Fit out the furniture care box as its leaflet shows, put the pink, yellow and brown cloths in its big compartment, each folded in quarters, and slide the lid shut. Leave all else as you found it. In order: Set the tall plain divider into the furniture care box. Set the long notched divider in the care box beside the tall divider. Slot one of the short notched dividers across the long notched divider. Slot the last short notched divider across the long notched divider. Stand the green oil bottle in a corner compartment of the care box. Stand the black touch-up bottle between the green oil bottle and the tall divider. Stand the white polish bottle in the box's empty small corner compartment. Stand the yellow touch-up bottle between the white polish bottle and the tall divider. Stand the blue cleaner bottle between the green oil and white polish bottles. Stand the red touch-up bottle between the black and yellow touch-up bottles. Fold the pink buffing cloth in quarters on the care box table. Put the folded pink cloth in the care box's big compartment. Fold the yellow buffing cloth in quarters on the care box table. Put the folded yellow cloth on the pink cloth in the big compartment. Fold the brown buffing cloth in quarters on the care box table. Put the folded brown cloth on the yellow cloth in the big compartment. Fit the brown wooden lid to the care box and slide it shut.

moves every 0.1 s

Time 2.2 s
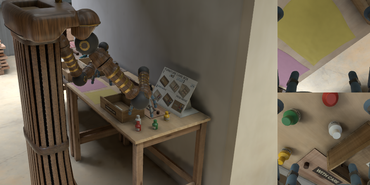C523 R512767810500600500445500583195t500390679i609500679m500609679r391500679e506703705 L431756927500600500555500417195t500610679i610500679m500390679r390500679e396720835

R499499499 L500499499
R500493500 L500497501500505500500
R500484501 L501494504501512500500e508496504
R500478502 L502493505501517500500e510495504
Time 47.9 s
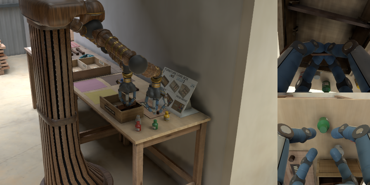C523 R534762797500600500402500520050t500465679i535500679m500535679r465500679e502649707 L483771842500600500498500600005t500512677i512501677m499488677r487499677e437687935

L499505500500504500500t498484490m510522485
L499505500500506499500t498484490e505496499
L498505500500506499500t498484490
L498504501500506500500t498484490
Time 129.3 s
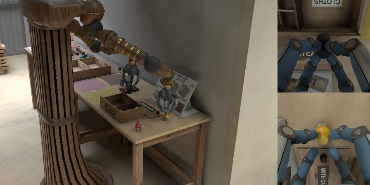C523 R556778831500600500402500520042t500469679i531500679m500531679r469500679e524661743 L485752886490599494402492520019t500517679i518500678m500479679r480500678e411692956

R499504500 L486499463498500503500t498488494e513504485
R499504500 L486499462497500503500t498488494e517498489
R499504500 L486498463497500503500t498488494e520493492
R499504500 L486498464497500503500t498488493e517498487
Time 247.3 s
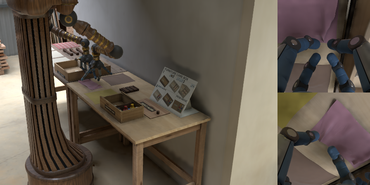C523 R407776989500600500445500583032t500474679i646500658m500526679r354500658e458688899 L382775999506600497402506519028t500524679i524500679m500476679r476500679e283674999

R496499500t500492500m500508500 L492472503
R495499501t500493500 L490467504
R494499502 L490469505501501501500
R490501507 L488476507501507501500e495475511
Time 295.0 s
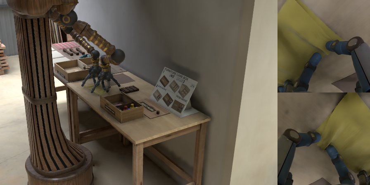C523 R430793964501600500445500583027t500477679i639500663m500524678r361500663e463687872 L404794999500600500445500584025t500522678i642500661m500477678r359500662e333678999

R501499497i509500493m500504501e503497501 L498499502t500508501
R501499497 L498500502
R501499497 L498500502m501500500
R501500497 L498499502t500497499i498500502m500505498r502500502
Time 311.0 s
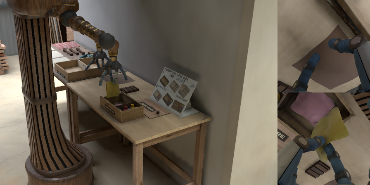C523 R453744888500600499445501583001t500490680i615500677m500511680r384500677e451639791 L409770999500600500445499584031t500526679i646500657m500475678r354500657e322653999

hold
hold
hold
hold
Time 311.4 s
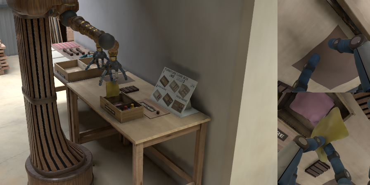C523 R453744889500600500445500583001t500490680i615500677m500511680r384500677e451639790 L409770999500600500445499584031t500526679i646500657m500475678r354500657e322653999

hold
hold
hold
hold
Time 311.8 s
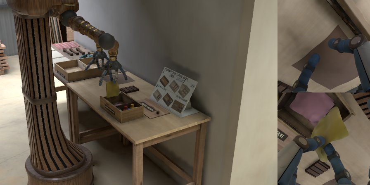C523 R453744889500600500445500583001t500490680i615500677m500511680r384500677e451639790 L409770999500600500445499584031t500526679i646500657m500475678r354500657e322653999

hold
hold
hold
hold
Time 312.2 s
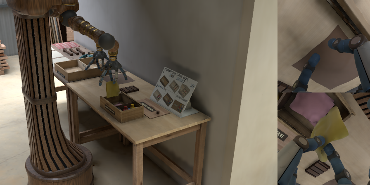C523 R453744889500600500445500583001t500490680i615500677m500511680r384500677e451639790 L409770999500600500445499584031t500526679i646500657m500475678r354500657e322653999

hold
hold
hold
hold
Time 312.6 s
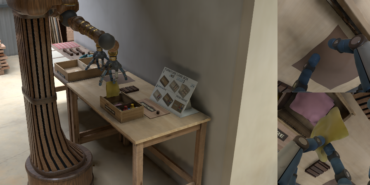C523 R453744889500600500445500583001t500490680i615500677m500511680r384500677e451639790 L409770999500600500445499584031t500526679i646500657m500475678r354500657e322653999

hold
R499501499
R499503499t500507497i502500499m500491495r499500500
R499506498i505500498m500492496r496500498
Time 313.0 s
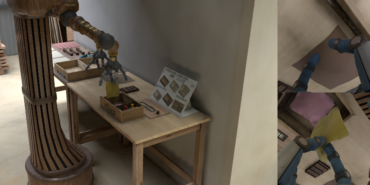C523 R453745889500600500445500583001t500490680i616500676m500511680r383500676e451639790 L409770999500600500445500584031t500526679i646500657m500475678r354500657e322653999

R500509497t500506497i508500497m500493496r493500497
R500512497i509500496m500493496r491500496
R500515497t500505497i509500495r491500495
R500516499i508500495m500493497r492500495
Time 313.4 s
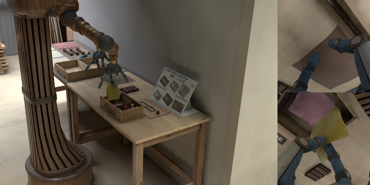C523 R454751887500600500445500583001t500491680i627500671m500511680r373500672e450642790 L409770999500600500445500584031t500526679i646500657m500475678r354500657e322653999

R499516500i507500496r493500496
R498516500i505500497m500494497r495500497
R498516501i504500498r496500498
R498515501t500504498i503500498r497500498
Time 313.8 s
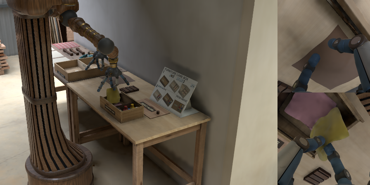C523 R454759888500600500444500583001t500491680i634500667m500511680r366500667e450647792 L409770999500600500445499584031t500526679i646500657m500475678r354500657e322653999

R499514499
R501514495i502500498r497500498
R503513492r499500499
R505511490r498500499
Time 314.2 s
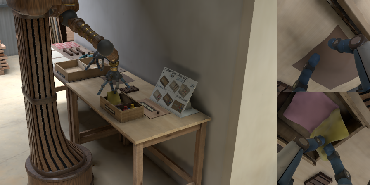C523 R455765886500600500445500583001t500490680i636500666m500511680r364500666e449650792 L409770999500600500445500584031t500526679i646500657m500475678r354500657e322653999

R506509489r498500498
R507508487r499500499
R507506487
R507506487r501500501
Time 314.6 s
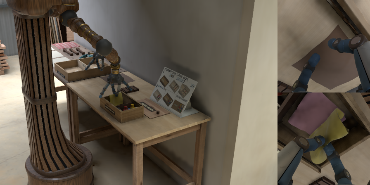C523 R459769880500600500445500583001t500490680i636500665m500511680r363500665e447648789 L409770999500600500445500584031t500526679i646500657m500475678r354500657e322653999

R507506487
R507507487
R507507487r500500499
R507507487r499500499
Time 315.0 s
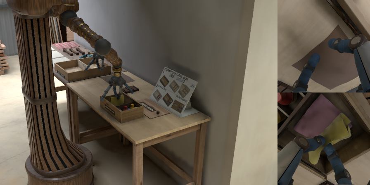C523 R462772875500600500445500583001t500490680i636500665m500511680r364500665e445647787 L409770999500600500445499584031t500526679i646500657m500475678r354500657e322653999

R507508488499501499500r500500499
R506510489
R504510491
R503510493
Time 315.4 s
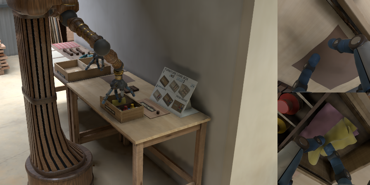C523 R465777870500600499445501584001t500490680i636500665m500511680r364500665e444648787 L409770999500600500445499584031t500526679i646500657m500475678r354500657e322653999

R501509496
R500507498
R500504499
hold
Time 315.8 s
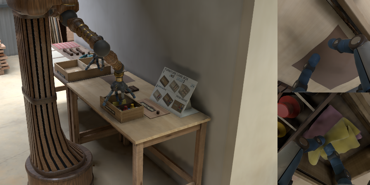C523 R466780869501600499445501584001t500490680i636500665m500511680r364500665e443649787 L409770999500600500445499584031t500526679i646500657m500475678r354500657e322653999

hold
R498499500
hold
R499500500
R499503499i501500500m500495497r499500500
R500506498i501500499
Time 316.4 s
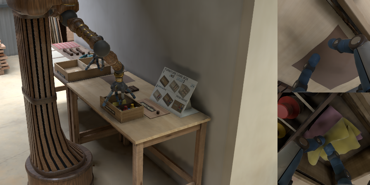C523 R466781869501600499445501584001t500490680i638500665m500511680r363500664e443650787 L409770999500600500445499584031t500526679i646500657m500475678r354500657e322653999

R501507497
R501507498i501500499
Rr499500499
R499500499
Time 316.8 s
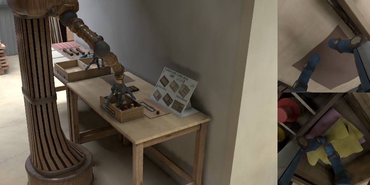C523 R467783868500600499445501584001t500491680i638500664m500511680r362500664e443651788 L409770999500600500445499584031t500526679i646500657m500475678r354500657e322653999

hold
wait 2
Rm500495498
R499497500t500501499i502500498m500498498r498500498
R499496500t500496499i505500496m500502499r495500496
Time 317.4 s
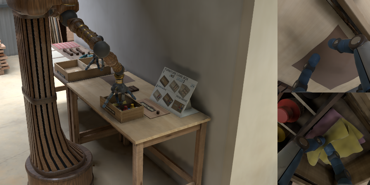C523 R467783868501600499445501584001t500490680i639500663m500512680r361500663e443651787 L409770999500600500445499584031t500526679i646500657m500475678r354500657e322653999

R499496500t500493499i507500494m500505499r493500495
R499496500t500493500m500506500
R499496499r497500498
R499496499m500502500
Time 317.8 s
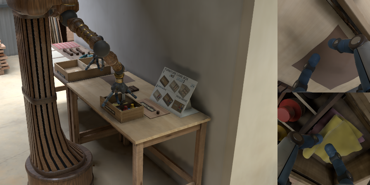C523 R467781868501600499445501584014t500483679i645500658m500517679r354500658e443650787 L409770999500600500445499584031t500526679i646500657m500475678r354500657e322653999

R499495500
R500491500
R500485499
R500482498
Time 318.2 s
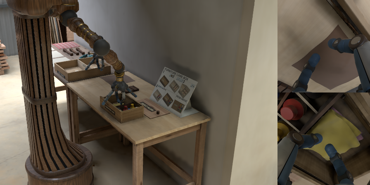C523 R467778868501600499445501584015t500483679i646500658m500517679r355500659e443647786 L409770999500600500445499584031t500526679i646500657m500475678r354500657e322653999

R499481499t500498500m500503500
R497479505t500492500m500508500
R495475512t500491500m500509500
R494473516
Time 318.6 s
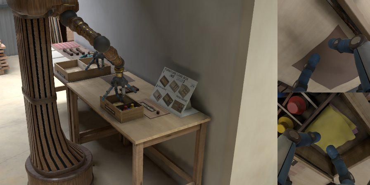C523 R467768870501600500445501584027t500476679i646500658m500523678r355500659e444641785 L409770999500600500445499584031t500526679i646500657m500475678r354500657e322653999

R494474516
R496484510
hold
hold
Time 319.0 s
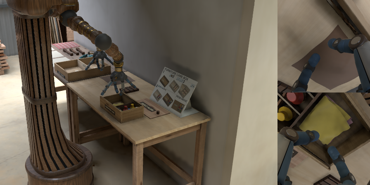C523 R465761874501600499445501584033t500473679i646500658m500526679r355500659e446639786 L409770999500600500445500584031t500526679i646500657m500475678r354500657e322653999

hold
R498499504
R497498509
R497497516
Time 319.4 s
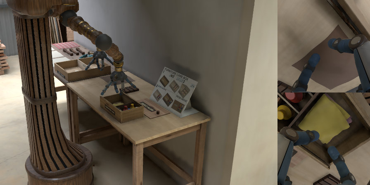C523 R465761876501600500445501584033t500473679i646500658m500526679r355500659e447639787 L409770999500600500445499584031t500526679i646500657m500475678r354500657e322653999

R496497523
R494496531
R493496537
R493496539
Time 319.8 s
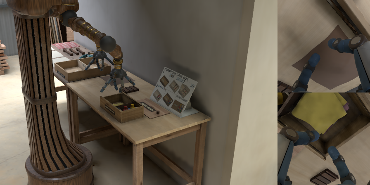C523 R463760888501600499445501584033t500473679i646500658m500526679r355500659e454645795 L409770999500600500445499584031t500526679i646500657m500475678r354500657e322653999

R493497538
R493497538501500500500
R492498538
R492499538
